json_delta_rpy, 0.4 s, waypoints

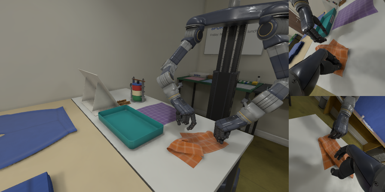R 533 -9 61, 0 0 -100, 3 100 0, 37, tips 15 21 124, 24 73 125, 6 73 125, -10 40 66, -21 39 59. L 467 146 15, 0 0 -100, -43 90 0, 0, tips 16 -46 125, 24 -51 126, 6 -47 125, -9 -41 64, -21 -39 58. Base. Camera 1085 233 399, -70 -64 -32, -68 74 0

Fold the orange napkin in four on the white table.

{"right": {"position": {"x": 0.3, "y": 0.0, "z": -0.1}, "thumb": {"thumb_x": -0.1, "thumb_y": 0.3, "thumb_z": -0.1}, "index": {"index_x": -0.3, "index_y": 0.4, "index_z": 0.1}, "middle": {"middle_x": 0.5, "middle_y": 0.7, "middle_z": 0.0}, "little": {"little_x": 0.6, "little_y": 0.2, "little_z": 0.0}}, "left": {"position": {"x": 0.1, "y": 0.0, "z": 22.6}, "rotation": {"roll": -0.1, "pitch": 0.0, "yaw": 0.0}, "thumb": {"thumb_x": 6.0, "thumb_y": -45.7, "thumb_z": -28.9}, "index": {"index_x": -7.0, "index_y": 22.3, "index_z": -12.1}, "middle": {"middle_x": -3.1, "middle_y": 20.2, "middle_z": -14.6}, "ring": {"ring_x": -1.0, "ring_y": 0.0, "ring_z": -4.0}, "little": {"little_x": 0.3, "little_y": -0.6, "little_z": -3.6}}}
